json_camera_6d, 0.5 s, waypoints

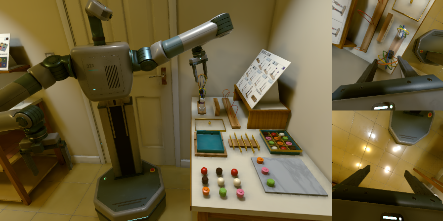R -485 253 802, 6 89 45, 98 -14 14, 128. L 261 -233 1381, 23 89 39, -86 37 -35, 73. Base. Camera 635, -6 -89 -45
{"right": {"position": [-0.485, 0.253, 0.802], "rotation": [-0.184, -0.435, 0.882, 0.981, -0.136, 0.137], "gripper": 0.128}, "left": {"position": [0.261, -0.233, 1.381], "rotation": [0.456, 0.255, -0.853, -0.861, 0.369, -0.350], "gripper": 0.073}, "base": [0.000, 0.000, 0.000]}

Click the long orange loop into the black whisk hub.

{"right": {"position": [-0.484, 0.252, 0.801], "rotation": [-0.183, -0.434, 0.882, 0.981, -0.136, 0.137], "gripper": 0.128}, "left": {"position": [0.261, -0.241, 1.377], "rotation": [0.458, 0.255, -0.852, -0.863, 0.357, -0.357], "gripper": 0.063}, "base": [0.000, 0.000, 0.000]}
